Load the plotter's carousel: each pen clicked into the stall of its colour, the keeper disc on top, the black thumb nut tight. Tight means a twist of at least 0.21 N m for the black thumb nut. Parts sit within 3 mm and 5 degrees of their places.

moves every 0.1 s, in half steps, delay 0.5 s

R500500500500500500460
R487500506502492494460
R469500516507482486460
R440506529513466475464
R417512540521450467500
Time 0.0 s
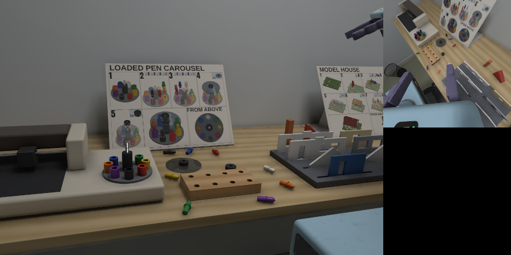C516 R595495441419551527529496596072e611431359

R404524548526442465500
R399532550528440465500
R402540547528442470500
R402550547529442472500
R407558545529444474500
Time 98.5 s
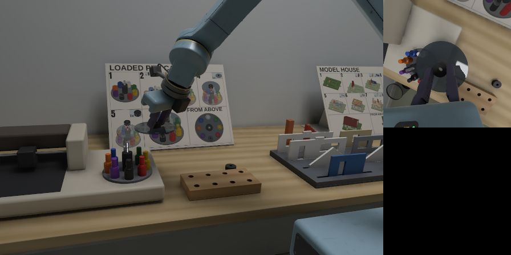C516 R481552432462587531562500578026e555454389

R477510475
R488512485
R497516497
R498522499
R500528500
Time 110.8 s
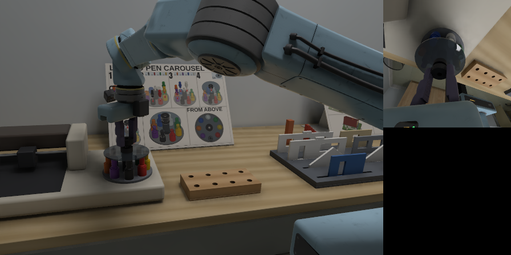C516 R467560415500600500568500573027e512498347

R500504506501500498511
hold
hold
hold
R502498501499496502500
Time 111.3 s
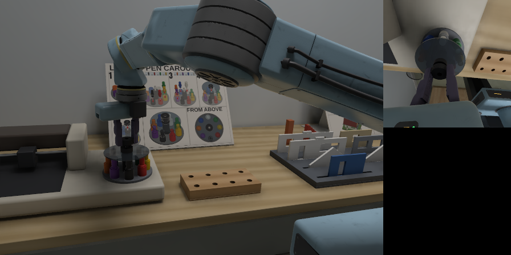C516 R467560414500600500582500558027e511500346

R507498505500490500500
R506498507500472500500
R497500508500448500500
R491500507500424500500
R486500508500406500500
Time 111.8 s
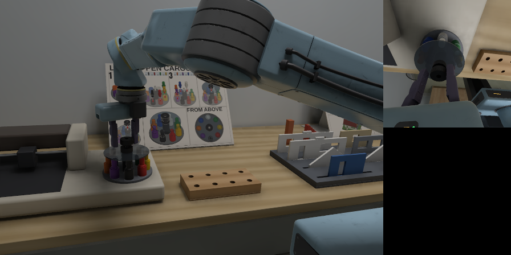C516 R467560415500600500581500558038e511500347

R483500506499396502500e510478531
R482500502499396502500
R484500498500394500500
R484498496500394500500
R484498492500394500500
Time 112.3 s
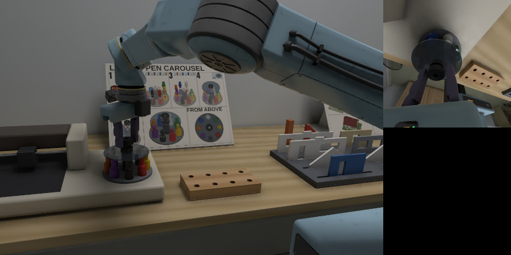C516 R466560417500600500537500593038e513494352

R487500489500394500500
R490500488500396500500e511482517
R492500486498394499500e510484514
R494500483497392501500
R498500482499394502500
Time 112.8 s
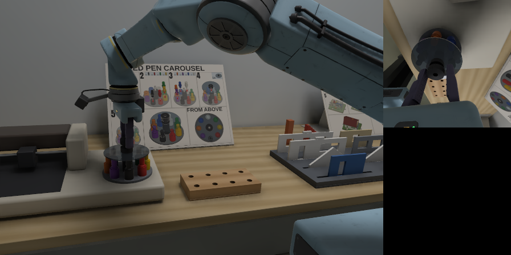C516 R462560417500600500442500581038e517488359

R502500482500394500500
R506500483500396500500
R507500486499396502500
R511498487499394502500
R513498488500394500500e520476516
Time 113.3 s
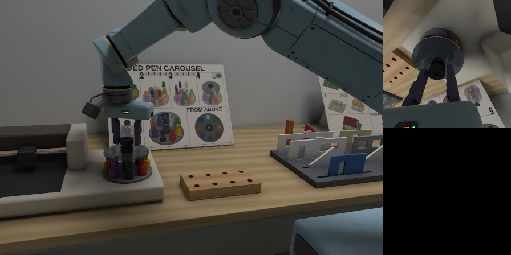C516 R460560413500600500400500494038e520482364

R514500490500394500500e520478516
R515500495500394500500e521480523
R517500500500396500500e524480528
R516500502499394502500e523482530
R515500505499394502500
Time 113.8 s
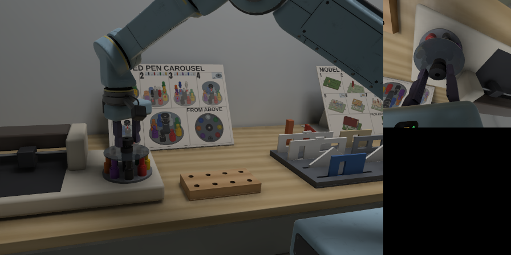C516 R462560409500600500451500413038e526475369

R516500508500394500500
R513498511500394500500
R510498514499396502500
R507500515499394502500
R505500517500394500500
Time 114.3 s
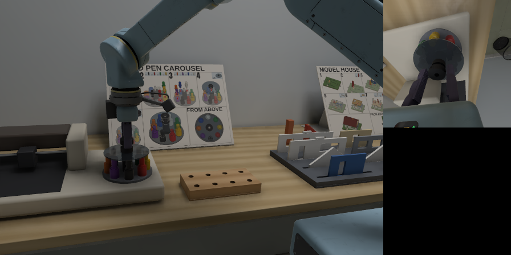C516 R467560409500600500547500412038e532470377

R501500515500394500500e509508533
R498502516498402499500
R495500513498414499500
R495500509500440500500
R494500500500472500500
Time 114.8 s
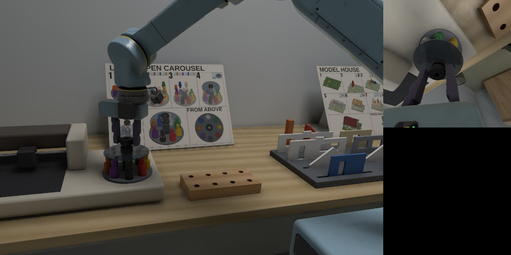C516 R469560413500600500600500493038e537469388

R492500497500494500462
hold
hold
hold
hold
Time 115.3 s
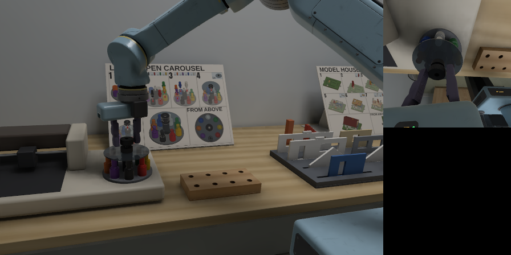C516 R468560415500600500584500555038e538472394

hold
hold
hold
R503500497500532500500
R505500493500566500500
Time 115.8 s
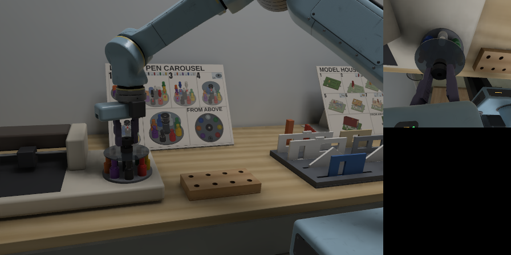C516 R467560415500600500583500555027e537472394

R504500489500588500500
R502500488500600500500
R500500487500606500500e485492460
R498502489500608500500
R495502490501606498500
R493502491501606498500
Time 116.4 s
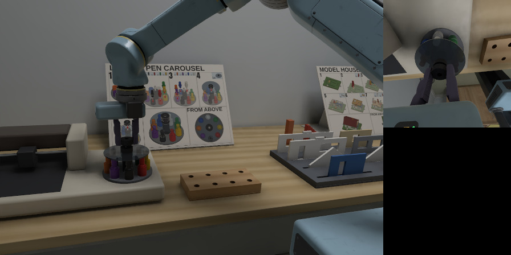C516 R468560414500600500599500517027e537471390

R490502492501606498500
R489502494501606498500
R488502498501608498500
R487502500501608498500e475518463
R489502502501606498500e474520465
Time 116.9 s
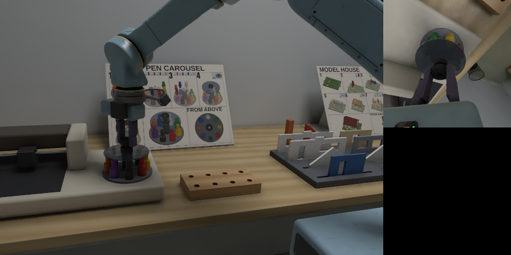C516 R467560411500600500567500426027e533470381

R488502504499606497500e475524470
R488502509499606497500
R490502511499606497500
R493502512499606497500
R495502515499608497500
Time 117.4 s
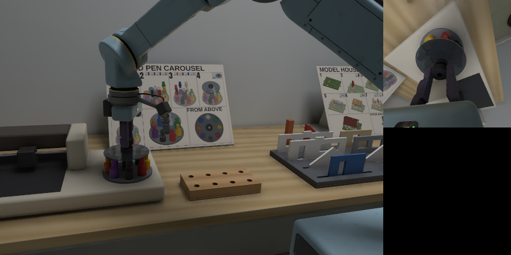C516 R464560410499600500473500404027e528473371

R496502516499608497500
R500502517499604497500
R503502516499606496500e480530478
R505502517499606496500
R507502515499606497500
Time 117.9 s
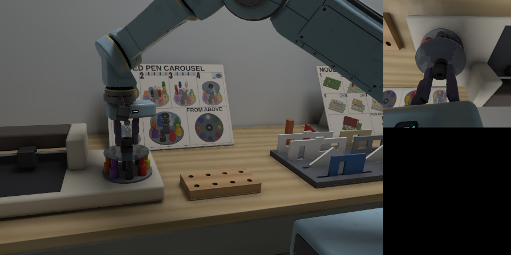C516 R461560412499600500404499472027e522479365

R510502514501606498500
R511502510499606497500
R514502509499608497500
R514502507499606497500e483534477
R515502505499606497500
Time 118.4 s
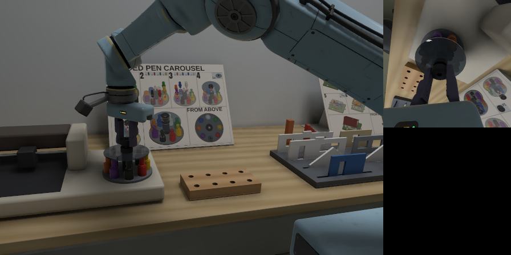C516 R462560415499600500425499566027e518486359

R514502503499606497500
R513502500499604497500
R511502500499592497500
R509502499499576497500
R506502502498546499500
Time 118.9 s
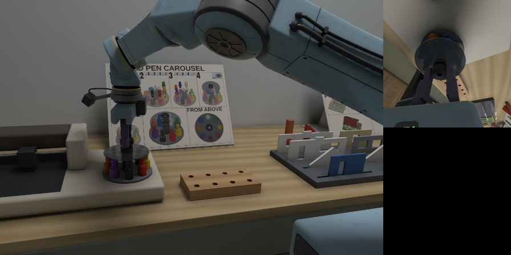C516 R465560416499600500515500599027e514493352

R503502503
hold
hold
R502500505501500498511
hold
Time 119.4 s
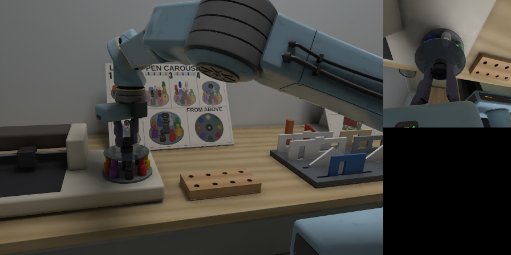C516 R467560415499600500578500562027e512499347

R501502503
hold
R502502501498496499500
R505500504498490499500
R504498508499472502500
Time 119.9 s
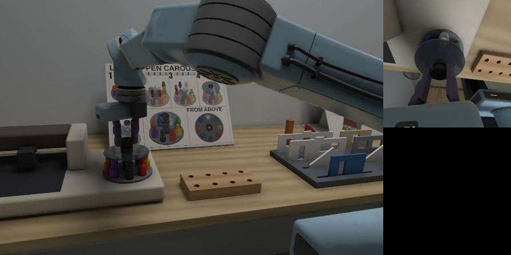C516 R467560415500600501579499561038e512500347

R497500508499448502500e503488514
R491500507500424500500
R486500508500406500500
R483500505499396502500
R482500502499394502500
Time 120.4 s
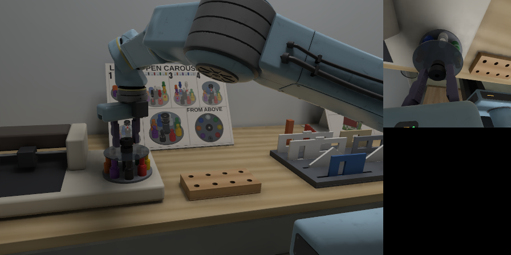C516 R468560416500600500572500569038e512498348

R484500498500394500500
R485498495500394500500e511482521
R486498493499396502500e510482519
R485500488499394502500
R490500488500394500500
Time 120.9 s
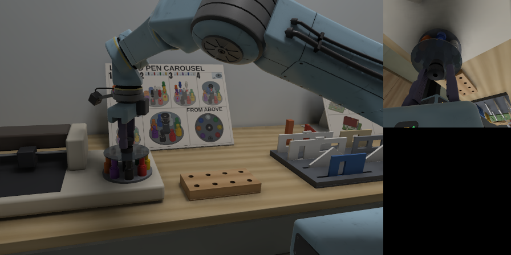C516 R464560418500600500493500600038e515492356

R493500485500394500500
R495498483499392502500
R500500483499394502500
R502500482500394500500e516478510
R504500482500394500500e516478510
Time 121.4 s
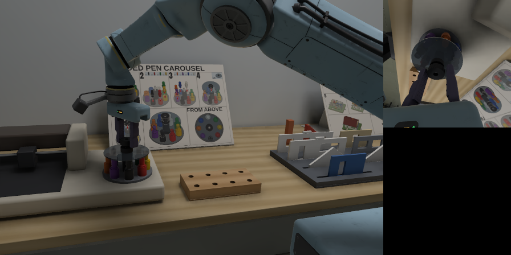C516 R460560415500600500412500548038e518486362

R508500484500394500500e518476515
R513500488500394500500e521474518
R515500488500394500500e522474521
R515498493499396502500e523476523
R516500497499394502500
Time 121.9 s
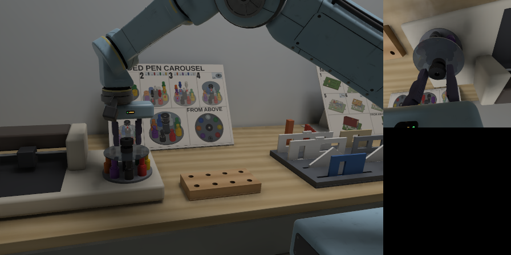C516 R460560411500600500412500452038e522479366

R517500500500392500500
R516500502500394500500
R515498505499396502500
R514500509500396500500
R512498513500392500500
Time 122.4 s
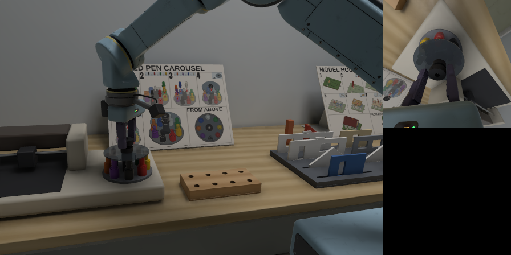C516 R464560409500600500494500400038e528473372

R510500512498394499500e517496534
R507500515497394501500e515500533
R503502516499396502500
R500500517500394500500
R496498516500402500500
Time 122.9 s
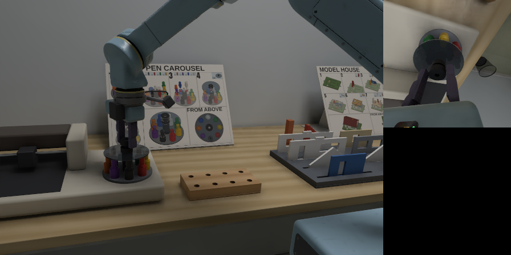C516 R468560410500600500581500441038e534469382

R493500512499414502500
R495500509500438500500
R494500500498472499500
R493500495498494499462
hold
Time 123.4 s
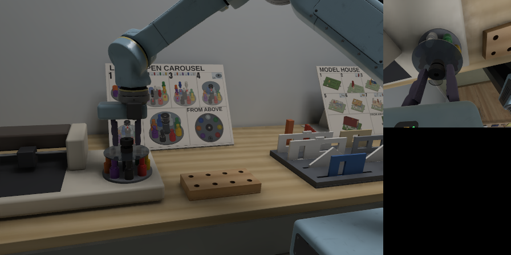C516 R469560414500600500594500534038e538471392

hold
hold
hold
hold
hold
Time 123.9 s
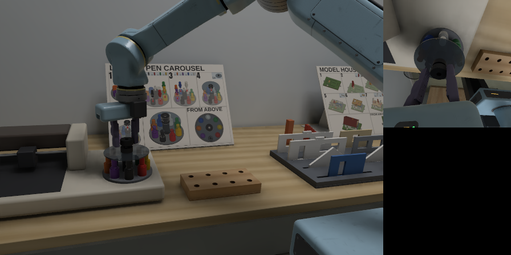C516 R467560415500600500581500559030e538473395

hold
R503500497500532500500
R505502493502566501500
R503502491502588501500
R502502488500600500500
R500502487501606498500e485492458
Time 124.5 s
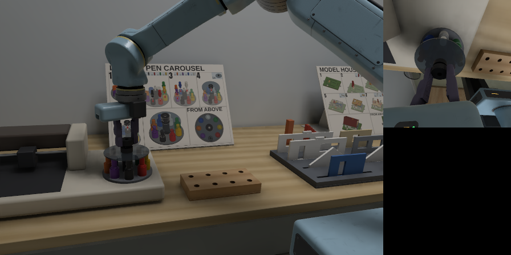C516 R467560415500600500581500559027e538473394

R498502489501608498500
R495502490501608498500
R493502491501606498500
R492502493501606498500
R491502495501606498500
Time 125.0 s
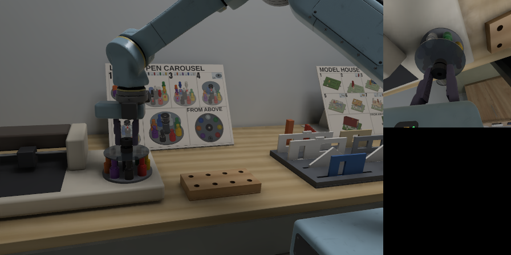C516 R468560412500600500598500483027e536470387

R489502496501608498500e476514461
R489502500501608498500e473518463
R489502502499608497500e474520467
R490502505499606497500
R491502507499606497500
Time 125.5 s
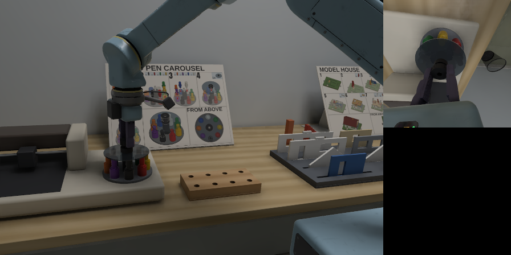C516 R466560410499600500538500407027e531471378

R490504509499606497500
R493504512499608497500
R495504513499608497500
R497504514499606497500
R499504515499606497500e478532479
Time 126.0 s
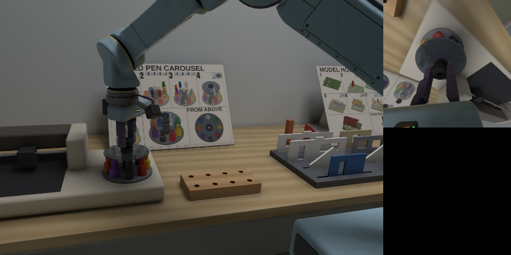C516 R462560410499600500442500418027e525475369

R503504516499606497500
R505504515499606497500
R508504514499606497500
R508504514499604497500
R511504510499606497500
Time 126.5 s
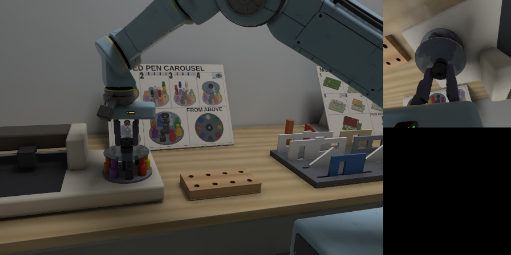C516 R461560413499600500400499506027e520482363

R512502509499606497500e483532477
R512502507499606497500
R513502505499606497500
R514502503499608497500
R513502500499604497500
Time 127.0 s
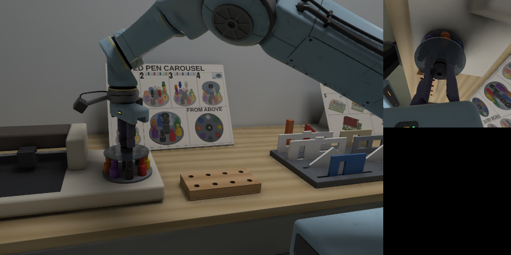C516 R463560415499600500451499587027e517488357

R511502500498592499500
R509502499500576500500
R504502501500544500500
hold
hold
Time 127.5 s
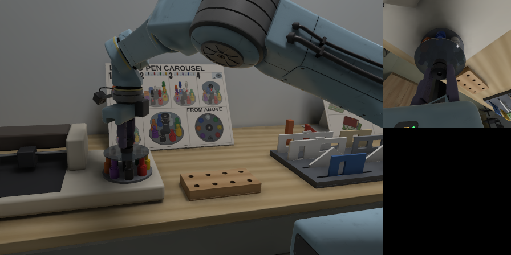C516 R466560415500600500547500588027e513496350

hold
R501502504500500500511
hold
hold
hold
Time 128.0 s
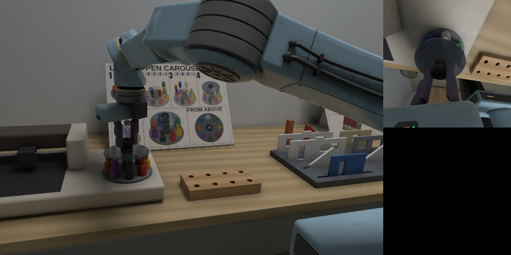C516 R467560415500600500575500566027e512499347

R503500503500496500500
R506500507500490500500
R504500508500472500500e501496509
R495500507500448500500
R489500507500426500500
R487500506500408500500
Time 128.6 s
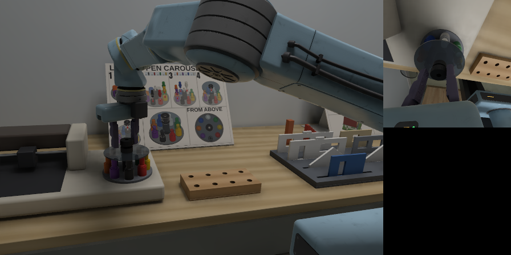C516 R467560415500600500575500566038e512499348

R484500503500396500500
R484498503500396500500
R484498498499398502500e510480525
R485500495499398502500
R486500491500396500500
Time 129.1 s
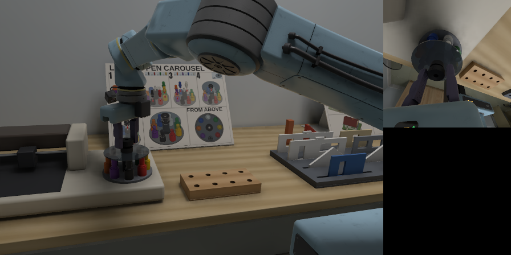C516 R467560417500600500547500588038e513496351

R487500489500396500500
R490500486500396500500
R494500483500394500500
R495498483500396500500e512480513
R498500482500396500500e513480511
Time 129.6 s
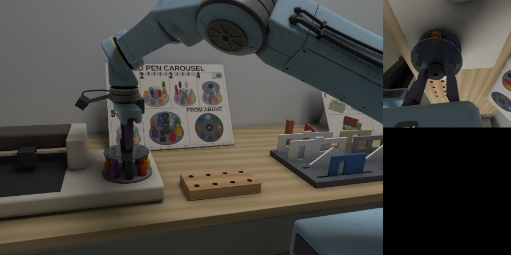C516 R462560417500600500444500583038e517488360

R504502484500398500500e514478514
R505500485498398499500e517476517
R507498486498396499500e519476518
R511500487499396502500
R515500488499396502500
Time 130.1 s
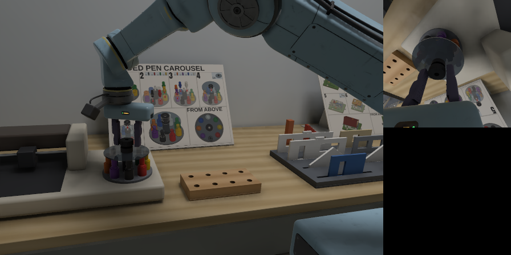C516 R460560413500600500400500498038e520482364

R515498493500396500500
R516500497500396500500
R517500500499396502500
R516500502499396502500e522484527
R516498504500396500500e520486527
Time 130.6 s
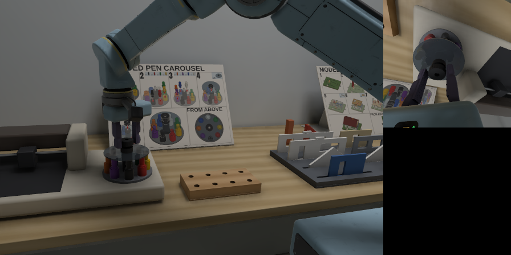C516 R462560409500600500446500416038e526475370

R514500507500396500500e520490533
R512498513499396502500e519492537
R510500514499396502500
R505500515500396500500
R503500516500398500500
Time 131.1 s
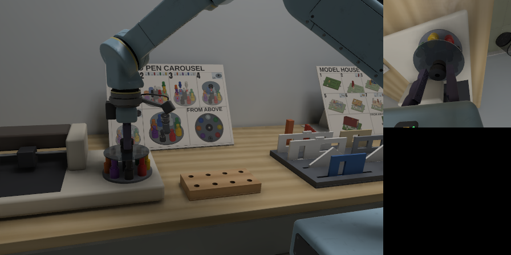C516 R466560409500600500541500409038e532470378

R500500517498396499500
R499500515498402499500
R495500513499416502500
R495500507499442502500
R495500502500474500500
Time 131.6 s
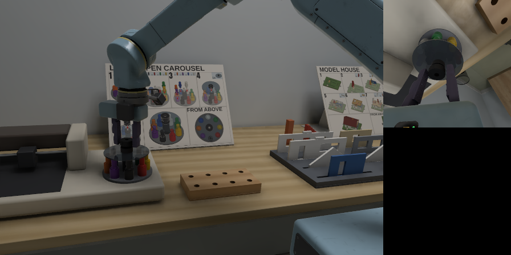C516 R469560412500600500599500484038e536470388

R492500497500494500462
hold
hold
hold
hold
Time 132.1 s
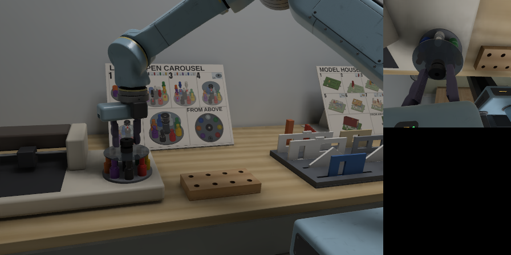C516 R468560415500600500584500554038e538472395

hold
hold
hold
R501500496500530500500
R503502492500564500500e493492474
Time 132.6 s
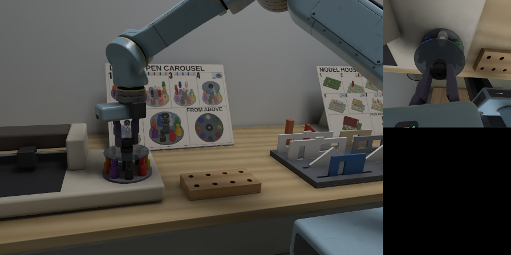C516 R467560415500600500584500555028e538472395

R502502490500586500500
R502502488501598498500
R500502487501604498500
R498502489501604498500
R495502490501604498500
R493502491501602498500
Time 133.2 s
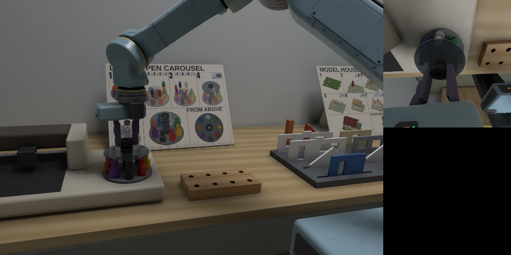C516 R468560414500600500596500526028e537471390

R490502492501604498500e478508462
R489502494499606497500e476512461
R488502498501606498500
R487502500501606498500
R489502502500606500500
